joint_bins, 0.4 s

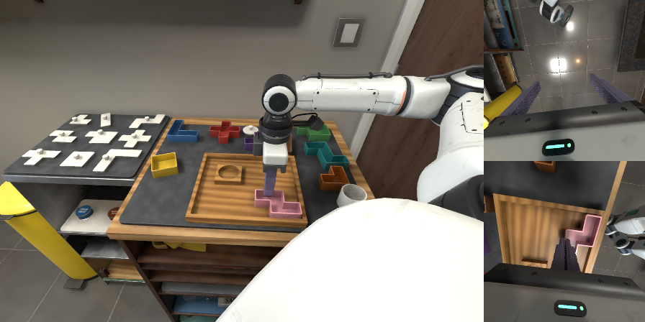R joints 105 88 -108 121 89 -87 -6, 342 -403 50, 0 0 -100, -63 78 0, 2. L joints 11 112 -12 122 -72 79 -111, 323 417 127, 0 0 -100, -68 73 0, 128. Torso joints 360. Base. Head -48 40. Camera 127 -63 479, 52 -57 -64, -74 -67 0

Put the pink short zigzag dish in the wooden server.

128 128 128 128 128 128 127 28 128 128 128 128 128 128 128 255 128 128 128 128 128 128
